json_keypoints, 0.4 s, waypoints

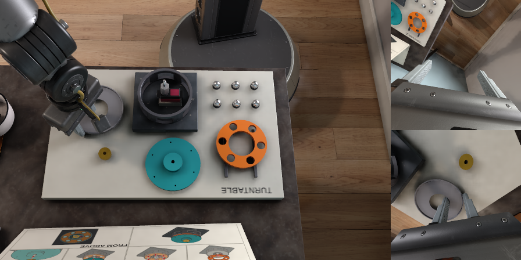R 425 -486 786, 0 0 -100, 74 -67 0, 33. L 566 79 1103, 0 0 -100, -17 98 0, 110. Camera 782 -359 1564, -35 11 -93, 21 98 3
{"right": {"points": [424.9, -485.4, 906.1, 404.9, -467.7, 786.1, 444.6, -503.5, 786.1]}, "left": {"points": [566.2, 79.5, 1223.4, 554.9, 143.2, 1103.2, 577.5, 15.2, 1103.6]}}

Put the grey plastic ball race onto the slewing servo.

{"right": {"points": [424.5, -484.7, 912.3, 416.7, -477.9, 792.3, 432.1, -492.0, 792.3]}, "left": {"points": [566.2, 79.7, 1223.5, 554.9, 143.4, 1103.3, 577.4, 15.3, 1103.7]}}
